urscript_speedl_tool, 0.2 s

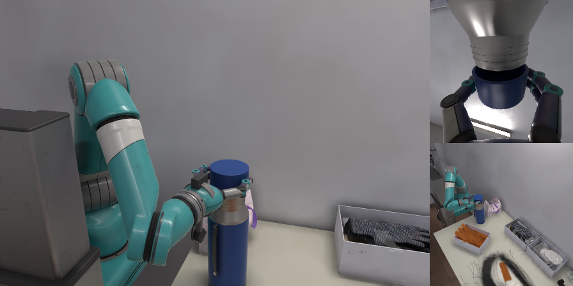R 26 298 605, 51 0 86, -86 0 51, 71, tips 0 -44 122, 10 41 123, -10 41 123. Camera 566, 0 35 94, 100 0 0

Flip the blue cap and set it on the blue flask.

speedl(in_tool([0.011, 0.003, 0.004, 0.00, 0.00, 0.00]), a=5)
rq_move(120)
set_thumb([0.000, 0.000, 0.000])
set_index([0.000, 0.000, 0.000])
set_middle([0.000, 0.000, 0.000])
